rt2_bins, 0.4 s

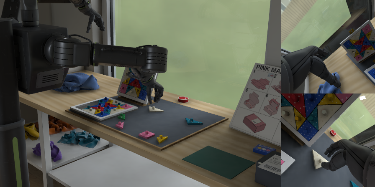R 572 -155 61, 0 0 -100, 100 1 0, 23, tips 13 22 105, 20 57 105, 5 57 105, -8 34 55, -18 33 50. L 529 209 364, 0 0 -100, -100 0 0, 81, tips 13 10 103, 18 -89 104, 3 -90 105, -11 -90 102, -24 -88 86. Base. Camera -680 -1322 624, 68 68 -29, 71 -71 0

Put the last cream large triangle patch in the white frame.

0 128 129 128 128 129 127 184 128 128 128 128 128 128 128 128 128 128 128 128 128 128 128 128 128 128 128 128 128 0 128 128 128 128 128 128 128 128 128 128 128 128 128 128 128 128 128 128
